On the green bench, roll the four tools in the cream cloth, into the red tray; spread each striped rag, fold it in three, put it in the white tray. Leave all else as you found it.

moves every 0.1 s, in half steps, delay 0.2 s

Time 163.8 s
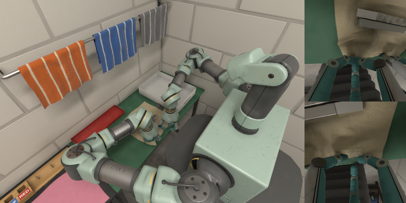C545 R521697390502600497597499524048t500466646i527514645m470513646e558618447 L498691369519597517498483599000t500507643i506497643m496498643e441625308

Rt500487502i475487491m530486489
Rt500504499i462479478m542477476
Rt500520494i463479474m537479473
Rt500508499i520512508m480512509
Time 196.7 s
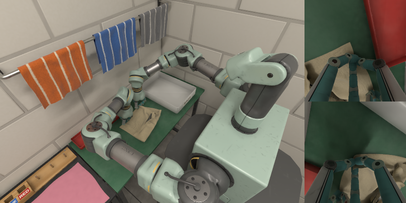C545 R473693431494600505577507437000t500493642i508502643m492504642e541607439 L455694402485598509413483545000t500506642i509506641m506496638e451621329

R501494498501500503500 L500492500t500502504i497490505m490502508
Lt500497501i494495501m497503503
Lt500494500i494500500m501502500
Lt500488494i486507492m514509491
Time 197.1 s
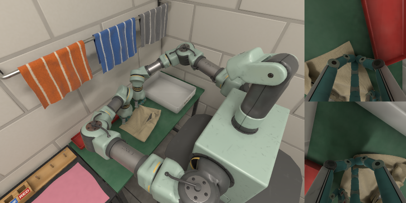C545 R473692431492600506577510437000t500493642i508502643m492504642e542607439 L454693402485599508413483545001t500510647i509496647m495496647e451620329

Lm513509491
Lt500493495i491505494m509506494
R501498498499500502500 Lt500507500i503497499m496499499
Lt500525501i521486501m477488501
R503498499497500503500 L499496497499500497500t500529500i530481500m467482500
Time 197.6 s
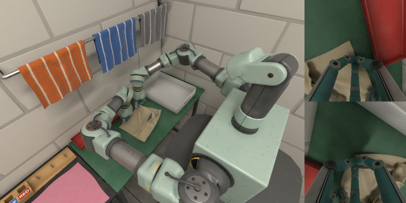C545 R473692431492600506577510437000t500493642i508502643m492504642e543607439 L454693402485599508413483545000t500508647i507497647m495497647e451620329

R503498497494500504500 L498496499499498497500t500529499m471483500
R503498499493500506500 L498496499499498497500t500517499i517490499
R503498499492500508500 L500496500499498497500
R503498499492500508500
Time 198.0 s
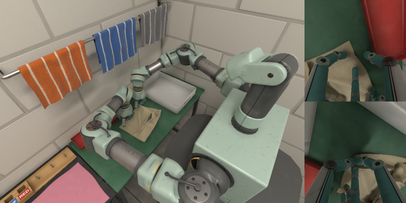C545 R473692431490599503577510437000t500493642i508502643m492504642e544608440 L454693402486599508412484545065t500541647i535480647m465480647e451620329

R503498497492500508500 L500496500499498497500
R501498498492500508500 L499496497499498497500
R501500498493500506500 L498496499497498497500
R501500498491500505500
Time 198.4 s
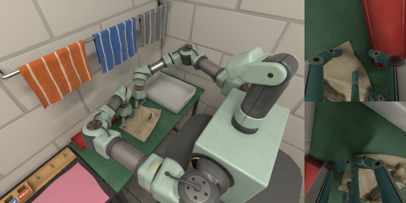C545 R473692431486599499576510436000t500493642i508502643m492504642e547609442 L454693402487599507411486544072t500544647i538478647m462478647e451620330

R503498499491500507500 L498496499499500497500
R503498499492500508500 L499496497499500497500
R503498497492500508500 L499496497499498497500
R502498496493500506500 L499498497499498497500
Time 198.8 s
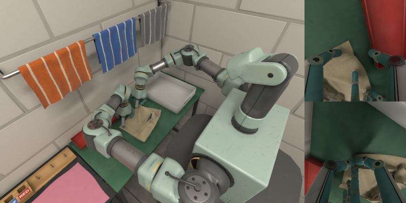C545 R473693431482598494576510436000t500493642i508502643m492504642e550611444 L454693403489599506411488544072t500544647i538478647m462478647e452620330

R502498496493500506500 L498496499499498497500
R501500498493500506500
R503500499493500506500 L500496500499498497500
R503498499
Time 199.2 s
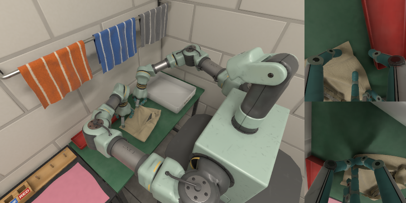C545 R473693431479597490576510435000t500493642i508502643m492504642e553613445 L453692403491599505410490543072t500544647i538478647m462478647e452620331

R502496496497500503500
R502498496 L502498496498500499500
R502498496
hold
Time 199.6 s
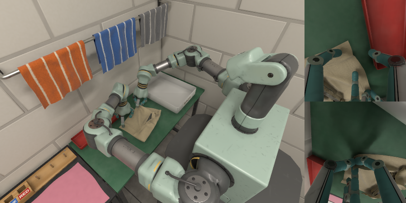C545 R473693431476596487575510435000t500493642i508502643m492504642e554614446 L453692403492600504410491542072t500544647i538478647m462478647e452620331

hold
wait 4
L502498496502504501500t500496500i496502500m503502500
L502498494502508501500t500496499i495503499m505503499
L502500494501512498500t500487497i484509496m516510496
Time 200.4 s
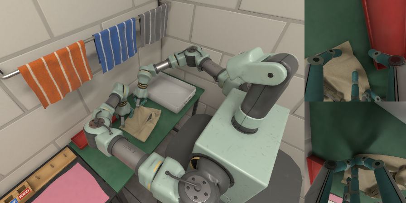C545 R473693431476596486575510435000t500493642i508501643m492504642e554614446 L453692403492600504410491543071t500543647i538478647m463478647e452620331

L503502493501512498500t500497499i497502499m503502499
L502504494500512500500t500501501i502499501m498499501
L502506494502510501500
L502510496t500503501
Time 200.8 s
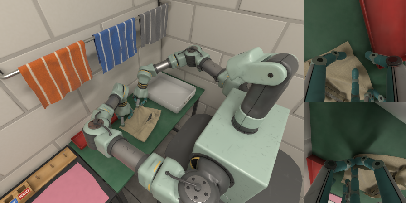C545 R473693431476596487575510435000t500493642i508501643m492504642e554614446 L454693402492600505414491550058t500538646i532482646m468482646e452621330

L502512496500504500500
L502510496
hold
hold
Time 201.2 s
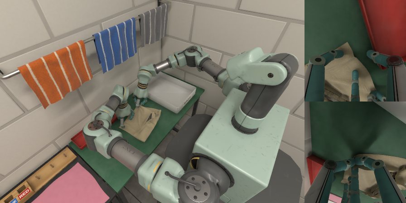C545 R473693431476596487575510435000t500493642i508501643m492504642e554614446 L454695402493600505415491552063t500540647i534480647m466481647e452622330

hold
L501498498
L501500498
L501504498
L501506498
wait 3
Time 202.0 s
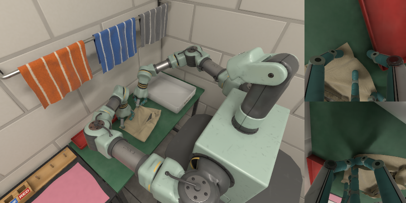C545 R473693431476596487575510435000t500493642i508501643m492504642e554614446 L454696402493600505415491552063t500540647i535480646m466480646e452622331

Lt500496499i495503499m505503499
L502506496t500491498i489506498m510506498
L503504497t500484496i481511494m519511494
Lt500480494i477513491m523513491
L503502497t500505502i506496503m493496503
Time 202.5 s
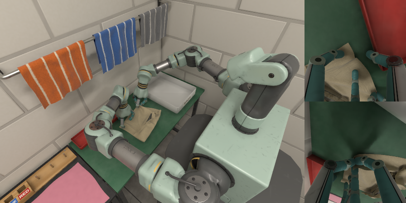C545 R473693431476596486575510435000t500493642i508501643m492504642e554614446 L454696402493600505415491552044t500531645i526485644m474485644e452623331

Li513492505m486492505
hold
L502502496i511494503m489493503
Li510495503m490495503
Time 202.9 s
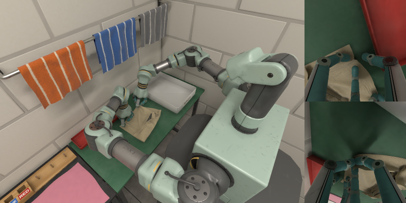C545 R473693431476596487575510435000t500493642i508501643m492504642e554614446 L454696403492600505415491552045t500535647i525485645m475485645e452623331

Lt500499500
L502506496i510495503m491496503
Li506498502m495498502
L504506495t500496499i499502500m502502500
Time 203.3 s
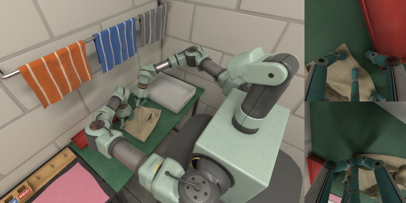C545 R473693431476596487575510435000t500493642i508501643m492504642e554614446 L454696403493600505415491552048t500535647i526484645m474484645e452622331

Lt500497500i502500502m498500502
L506506496t500496499i498502500m502502500
Lt500498500i501499501m500500501
Lt500497499i497501500m503501500
L503506497t500492498i491504498m509505498
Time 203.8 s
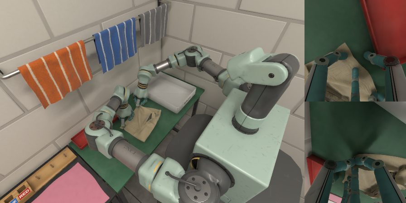C545 R473693431476596487575510435000t500493642i508501643m492504642e554614446 L455696403493600505415491552043t500531646i525486645m475486645e452623331

Lt500499500i500499501m500500501
L503504497t500493498i492504498m509504497
L503502497t500502502i505497503m495496503
L503504497t500500502i504497503m496497503
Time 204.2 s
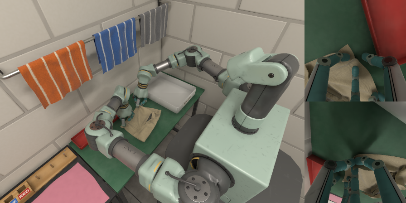C545 R473693431476596487575510435000t500493642i508501643m492504642e554614446 L455697403493600505415491552032t500527645i520489644m480489644e452623331

L503504497t500501501i501499502m499499502
Lt500501500i504497502m496498502
L503506497t500496498i498500500m502501500
L503506497t500498500i501498502m498499502
L505506498t500495498i496501499m504502499
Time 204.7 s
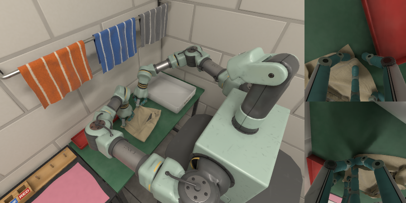C545 R473693431476596487575510435000t500493642i508501643m492504642e554614446 L455696403492600505415491552031t500526646i520490645m481490645e453623331

Lt500489496i488506495m512506495
Lt500500501i502498502m497498502
Lt500499501i499500501m501500501
L502500496t500504503i507496504m493495504
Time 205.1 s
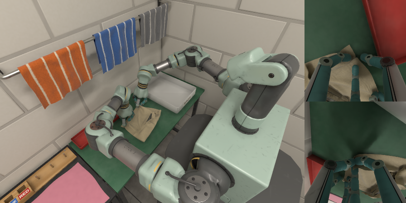C545 R473693431476596487575510435000t500493642i508501643m492504642e554614446 L456697403493600505415491552016t500518643i513493642m487493642e453623331

L504504495t500499500i500499501m500500501
Lt500500501i504497503m496497503
L505506498t500497499i499500501m501500501
Lt500499501i503498503m497497503
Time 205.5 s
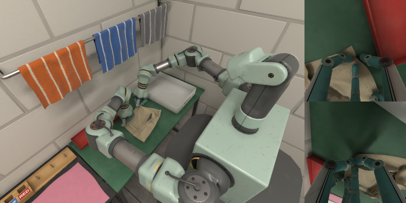C545 R473693431476596487575510435000t500493642i508501643m492504642e554614446 L456697403492600505415491552018t500521646i514493643m486493643e453623331

L505506498t500495498i497501499m503501499
Lt500500501i503497503m496497503
Lt500496499i497500500m503501500
Lt500500501i503497503m497497503
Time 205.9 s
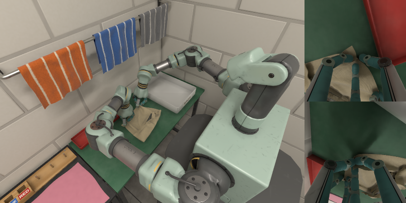C545 R473693431476596487575510435000t500493642i508501643m492504642e554614446 L456697403492600505415491552014t500518645i513494643m488494643e453623332

L504504495t500495498i497500500m503501500
Lt500501501i503497503m496497503
L503506497t500496499i498500500m502500500
Lt500492497i493503497m508503497
